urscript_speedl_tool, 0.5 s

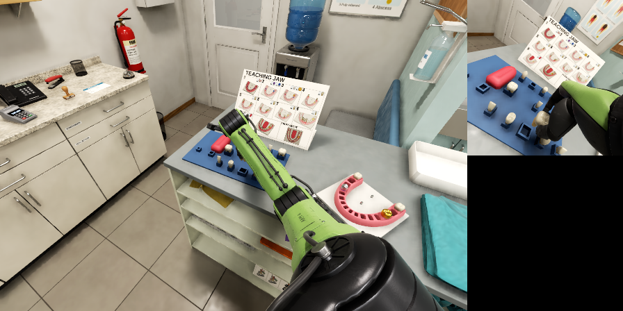R 38 537 617, 2 100 0, 46 -1 89, 15, tips 15 25 124, 15 66 126, 7 44 69, -10 41 61. Base. Head -42 42. Camera 666, 0 67 74, 100 0 0

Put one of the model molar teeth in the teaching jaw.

speedl(in_tool([-0.018, 0.011, -0.002, 0.02, -0.01, 0.13]), a=5)
rq_move(253)
set_thumb([0.000, 0.000, 0.000])
set_index([0.000, 0.000, 0.000])
set_middle([0.000, 0.000, 0.000])
set_ring([0.000, 0.000, 0.000])
set_base([0.000, 0.000, 0.000])
set_head([0.00, 0.00])
